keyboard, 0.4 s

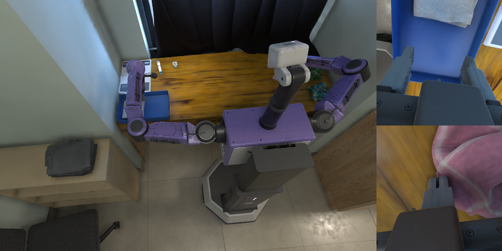R 609 1164 939, 1 100 7, 14 -7 99, 2. L -312 1018 760, -6 100 -1, -9 0 100, 70. Base. Camera 1179, -4 88 47, 100 4 0

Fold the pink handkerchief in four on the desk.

R> a6 r44 s3 k4 q1 x2
